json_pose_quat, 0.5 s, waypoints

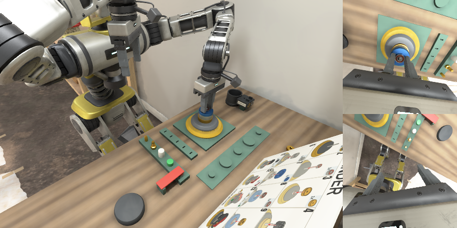R 229 -52 1072, 0 0 -100, 50 -87 0, 92. L 396 131 883, 0 0 -100, -18 -98 0, 25. Base. Camera 639 -371 1289, -50 60 -63, 78 63 -1
{"right": {"position": [0.229, -0.052, 1.072], "rotation": [0.001, -0.966, -0.258, 0.001], "gripper": 0.092}, "left": {"position": [0.396, 0.131, 0.883], "rotation": [0.001, -0.996, 0.093, 0.001], "gripper": 0.025}, "base": [0.000, 0.000, 0.000]}

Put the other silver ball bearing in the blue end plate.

{"right": {"rotation": [0.001, -0.968, -0.253, 0.001]}, "left": {"rotation": [0.000, -0.995, 0.097, 0.002], "gripper": 0.040}}
